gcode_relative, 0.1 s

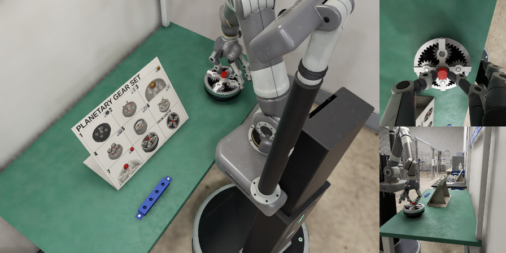R 438 -159 121, -1 5 -100, -97 -24 0, 21, tips 0 -24 175, 30 100 174, 0 20 178, -30 101 173. Base. Camera -269 623 1199, 45 -37 -82, -65 -76 -1

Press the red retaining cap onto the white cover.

G91 G1 X0.0 Y0.1 Z-1.7 A0.0 B0.0 C0.0 S6.6
M100 (thumb) 0.0 1.4 -0.2
M100 (ring) 0.0 -1.4 0.3
